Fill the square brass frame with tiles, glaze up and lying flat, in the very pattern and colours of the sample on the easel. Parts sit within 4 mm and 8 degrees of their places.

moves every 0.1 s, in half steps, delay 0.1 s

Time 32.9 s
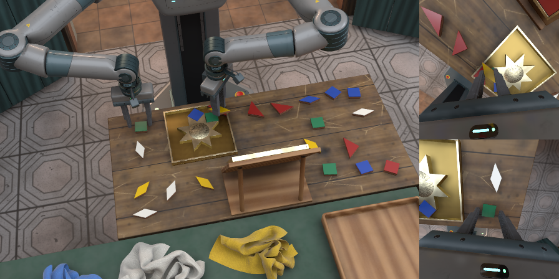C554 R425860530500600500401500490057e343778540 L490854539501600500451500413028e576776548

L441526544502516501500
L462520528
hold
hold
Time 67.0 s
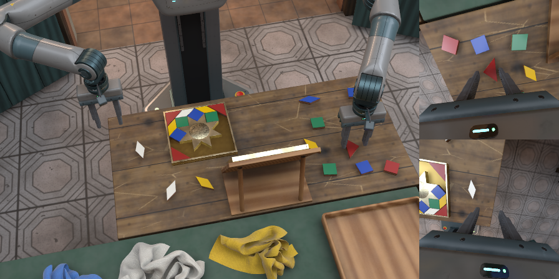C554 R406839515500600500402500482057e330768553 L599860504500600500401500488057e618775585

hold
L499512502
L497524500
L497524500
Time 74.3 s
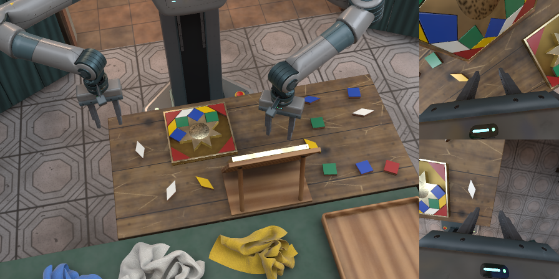C554 R406839515500600500402500482057e330767553 L543854511500600499405500530057e603771567

L618500451500474500500
L610502436500474500500
L603506425500474500500
L591512418498476499500
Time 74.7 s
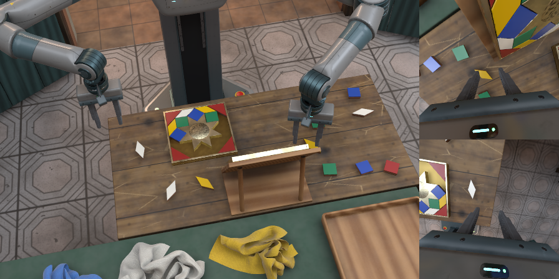C554 R406839515500600500402500482057e330767553 L563855502500600500401500515057e608771572

L578518414498478499500
L564522423497482497500
L543524437497486497500
L525520461497490497500
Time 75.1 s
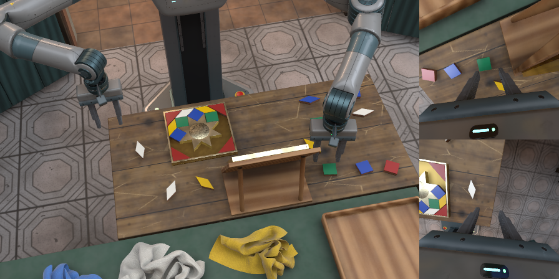C554 R406839515500600500402500482057e330767553 L576858488499600501400499502057e604774568

L511510481
hold
hold
hold
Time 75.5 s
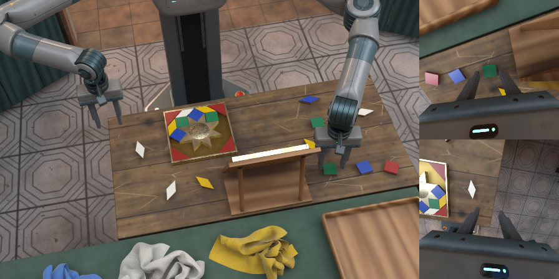C554 R406839515500600500402500482057e330767553 L578860484500600500400500499057e601776565

hold
hold
L500498500
L497498500
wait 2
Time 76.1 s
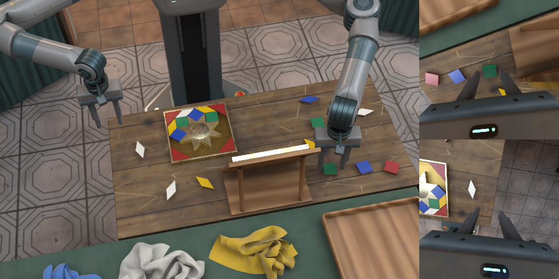C554 R406839515500600500402500482057e330767553 L578860483500600500400500499057e600776565

hold
hold
L499512502
L499524502
L499524502
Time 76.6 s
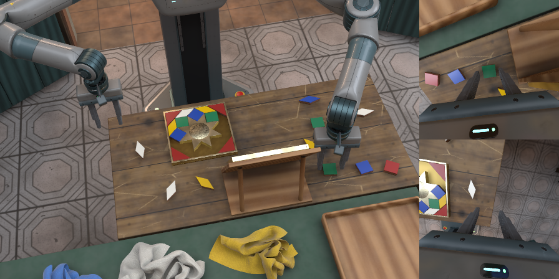C554 R406839515500600500402500482057e330767553 L578860483500600500400500499057e600777565

hold
hold
hold
L500498503500500500480
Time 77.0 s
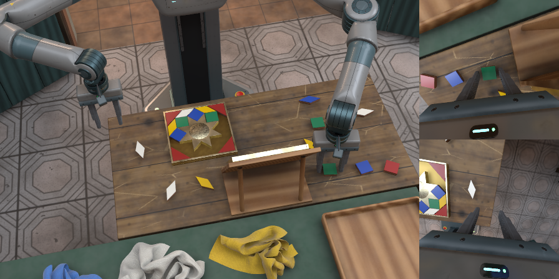C554 R406839515500600500402500482057e330767553 L578864483500600500400500499057e600778564

hold
hold
hold
L498494506500498500496
L486468522500494500500
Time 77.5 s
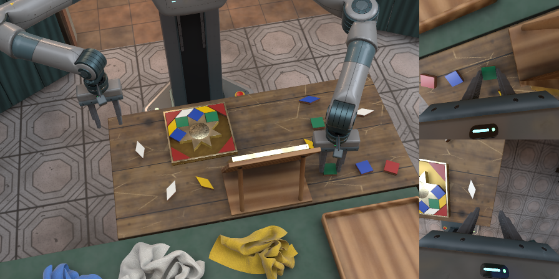C554 R406839515500600500402500482057e330767553 L578864483500600500400500499040e600778564

L471440546499490502500
L449438575499488502500
L428456596e538466535
L412478603502494501500
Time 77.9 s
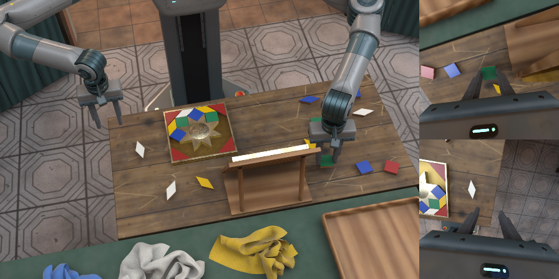C554 R406839515500600500402500482057e330767553 L574857489501600499400501494040e605774569

L401486600
L395490592503496503500
L386490584
L379492573503496503500
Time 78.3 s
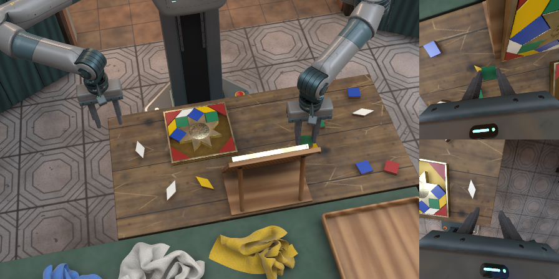C554 R406839515500600500402500482057e330767553 L558854506501600498400501491040e609770573

L371492561502496501500
L367494547502496501500
L364494536502496501500e430500435
L363496525e418498430
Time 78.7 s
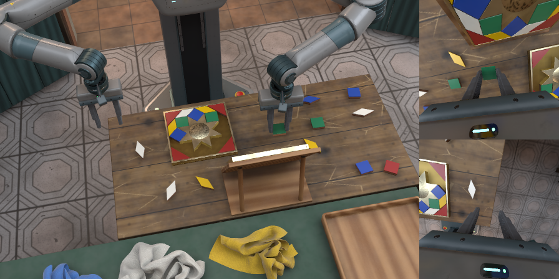C554 R406839515500600500402500482057e330767553 L537852517500600499401500489040e604770568

L362498516502496501500
L361500505500496500500
L362500495
L363500485499496502500
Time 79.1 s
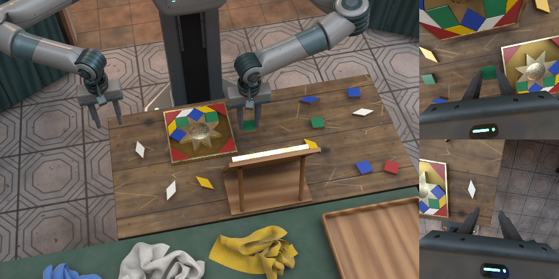C554 R406839515500600500402500482057e330767553 L513852520500600500401500486040e589770555

L365502479
L366506475499496502500
L369508469499496502500
L375512464e375514461
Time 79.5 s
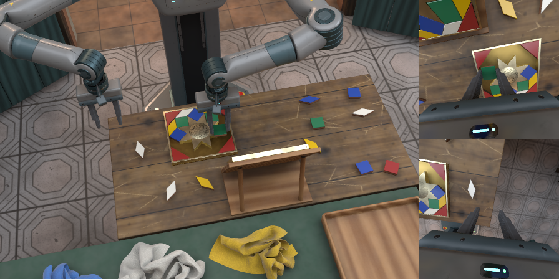C554 R406839515500600500402500482057e330767553 L490853516501600501401501484040e568772545

L387516463e381512469
L411520469497498500500e408518482
L437520478e431516488
L468514488499498502500e464516496
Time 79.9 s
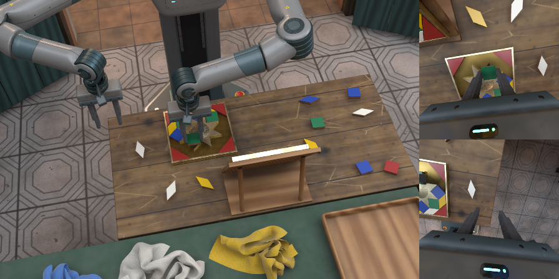C554 R405839515500600500402500482057e330767553 L469856510501600501401501483040e548774539

L488506495
hold
hold
hold
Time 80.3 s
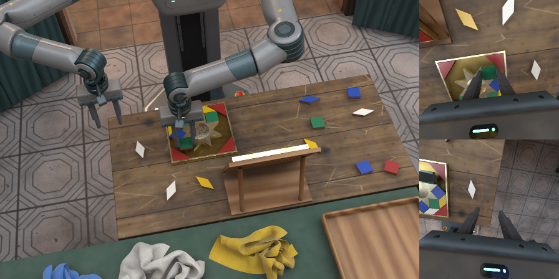C554 R406839515500600500402500482057e330767553 L465858508500600500402500482040e543776538

hold
hold
hold
L503498503
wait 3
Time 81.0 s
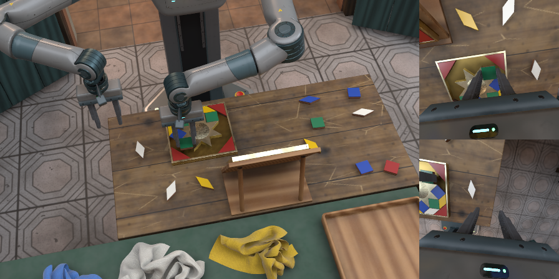C554 R406839515500600500402500482057e330767553 L465858508500600500402500482040e543776538

L500508503
L500516503
L502520504
L503516505
hold
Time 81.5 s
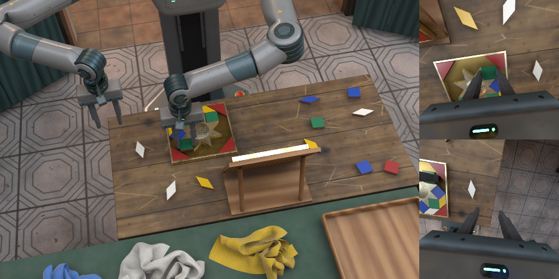C554 R406839515500600500402500482057e330767553 L465860508500600500402500482040e543778538

hold
hold
R500498503500500500488 L502498501500500500517
hold
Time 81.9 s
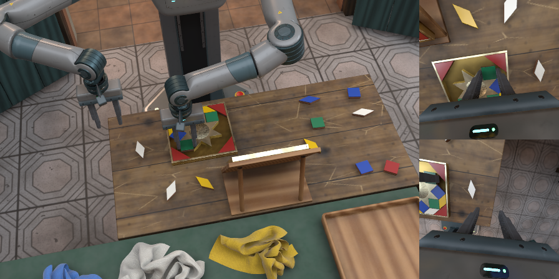C554 R406839515500600500402500482057e330767553 L465862509500600500402500482040e543778539

hold
hold
R504498501 L507496504
R511502499500502500500 L539480510499494502500
R518508497500506500500 L578466517499490502500
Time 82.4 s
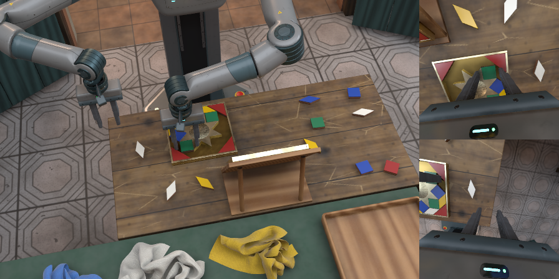C554 R405839515500600500402500482045e330767553 L465862509500600500402500482057e543778539

R524512494 L615464522
R526514494500508500500 L634474525500494500500
R525514492500506500500 L641484523501496498500
R522514493500508500500 L641488520501496498500
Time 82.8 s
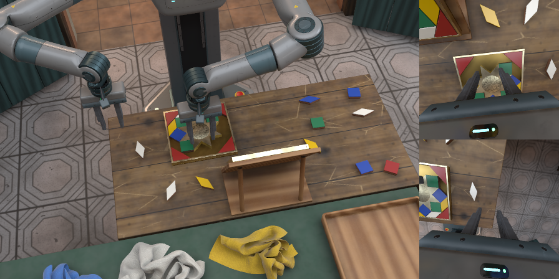C554 R409841514500600500401500485045e332767550 L481857511499600499403499478057e560775542

R522514493497508500500 L642490516
R522516493497508500500 L643490512501498498500
R524516494500506500500 L644492507501498498500e604488560
R524516494500506500500 L645494503501496498500e600486565
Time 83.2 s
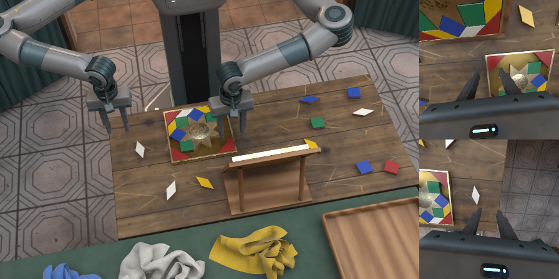C554 R412844512500600500400500490045e335769547 L505855514500600499403500476057e581773551

R524516494500506500500 L644494497
R522516493500506500500 L643494493500496500500
R522516493500506500500 L642496488
R522518493500506500500 L642498482
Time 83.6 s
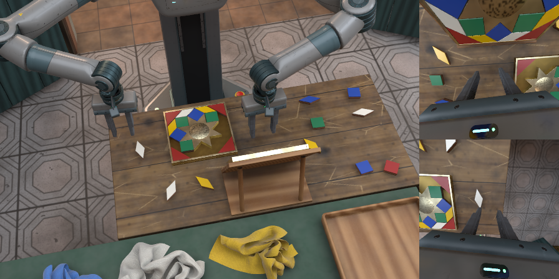C554 R416847511500600500400500494045e338771544 L530854513500600500403500474057e598771563

R521518494498506499500 L640498475501498498500
R521520494498506499500 L638500471501496498500
R520520496500506500500 L636500464e534498540
R519520493500506500500 L634502460498496499500e525498529
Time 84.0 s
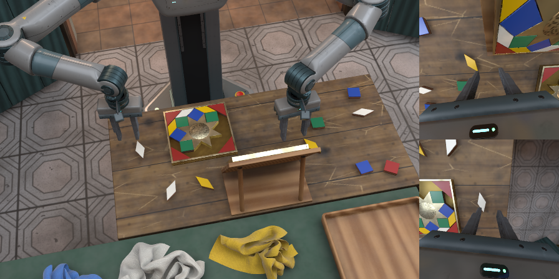C554 R420851510500600500400500497045e341773541 L554854509500600500404500473057e609771573

R518520494500506500500 L635502453
R518522494500506500500 L631506449498496499500
R517520496500506500500 L629506442
R517520496 L624508438
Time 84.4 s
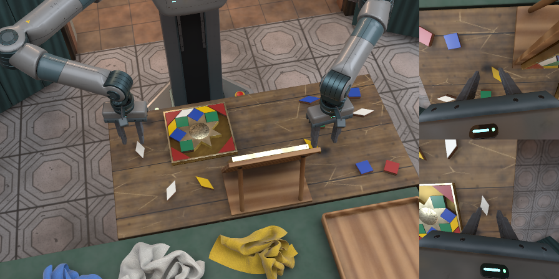C554 R423855508500600500400500501045e345774538 L577855501499600500404499471057e613771578

R515520495498504499500 L614512434498498499500
R515520495498504499500 L601514437
R511516496 L580520447
R507512498500504500500 L558520460498498496500
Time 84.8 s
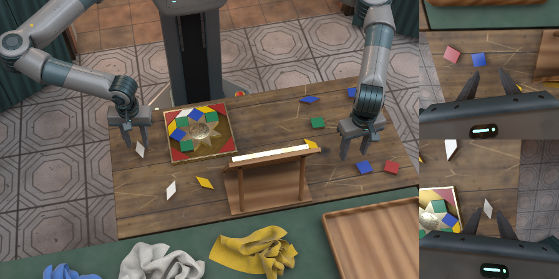C554 R426859507500600500400500504045e347776536 L598857490499600500405499470057e609774574

L531514476
hold
hold
R500498503
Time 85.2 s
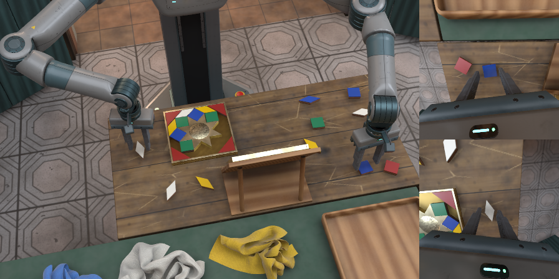C554 R427860506500600500400500505045e348777536 L605860485500600500405500469057e605777569

hold
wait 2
L497498500
R499500502
hold
